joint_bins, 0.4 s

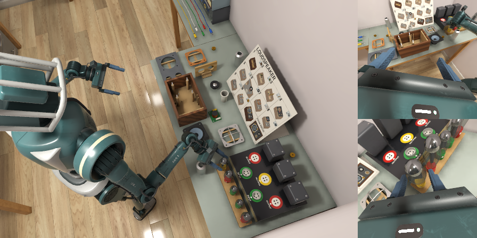R joints -3 16 9 100 -35 -84 -105, 377 -516 97, 12 -79 -60, -99 -15 0, 55. L joints 7 34 -18 139 -126 65 -23, 385 71 304, 48 -74 -48, -88 -43 -21, 110. Torso joints 479. Base. Camera 8 -662 1351, 32 32 -89, 58 -81 -9

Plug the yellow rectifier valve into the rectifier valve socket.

129 130 130 124 130 131 128 128 128 128 128 128 128 128 128 255 128 128 128 128
